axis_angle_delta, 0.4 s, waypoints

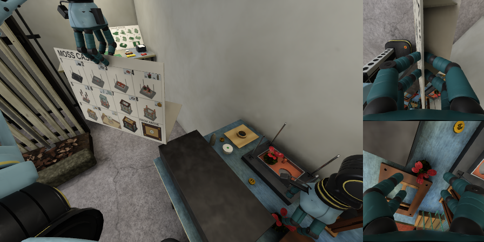R 355 -237 140, 1 0 -100, 97 -25 1, 68, tips 19 -42 131, 19 42 131, -19 42 131, -19 -42 131. L 442 422 458, 0 0 -100, 100 0 0, 0, tips 19 4 130, 19 -11 130, -19 -10 131, -19 4 130. Base. Head 22 43. Camera 130 32 604, 67 28 -68, 38 -93 0

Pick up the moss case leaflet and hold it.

right position: 0.0 0.0 0.0; rotation: 0.95 -0.32 0.05 0.1; gripper: 6.8; thumb: 0.0 0.0 0.0; index: 0.0 0.0 0.0; middle: 0.0 0.1 0.0; ring: 0.0 -0.1 0.0
left position: 0.0 -0.1 0.1; thumb: 0.0 -0.7 -0.3; index: 0.0 1.5 -0.7; middle: 0.0 1.8 -0.9; ring: 0.0 -1.5 -0.7
base: 0.0 0.0 0.0
